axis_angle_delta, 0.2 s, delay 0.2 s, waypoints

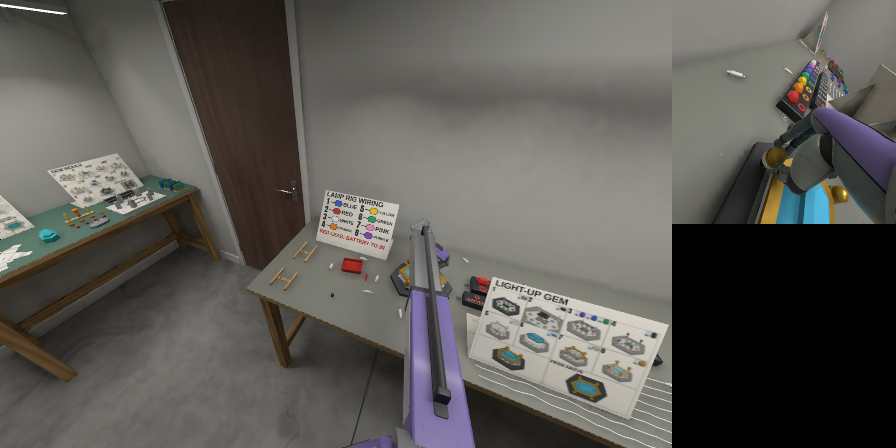R 683 -470 940, 0 0 -100, -56 -83 0, 17, tips 9 33 121, 26 66 123, 5 64 123, -8 28 67, -17 31 57. Base. Camera 42 151 1703, 80 -17 -57, -21 -98 0

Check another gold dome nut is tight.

position: 0.1 0.0 0.0; rotation: 0.00 -0.01 1.00 30.1; gripper: 2.4; thumb: -0.1 -0.6 0.0; index: 0.0 0.2 -0.1; middle: 0.0 0.7 0.0; ring: 0.0 0.0 0.0; little: 0.0 0.0 0.1
base: 0.0 0.0 0.0
